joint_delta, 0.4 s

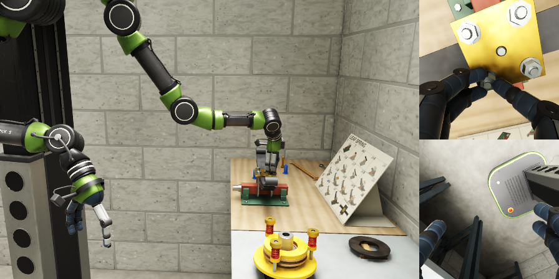R joints -12 -55 137 -26 -51 -136, 194 -234 1017, -1 1 -100, -94 35 1, 103, tips 0 -61 145, 12 59 147, -12 59 147. L joints 22 27 62 -32 -67 -119, 604 480 981, -1 -4 -100, 26 96 -4, 6, tips 0 13 143, 12 -12 146, -12 -9 146. Torso joints 830. Base. Camera 648 -903 1435, -22 95 -23, 97 23 1

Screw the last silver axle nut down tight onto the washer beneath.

R496500501498498504501t500500500i500500499m500500499 L508483522546558378494t500468479i500530482m500527483 B500500500
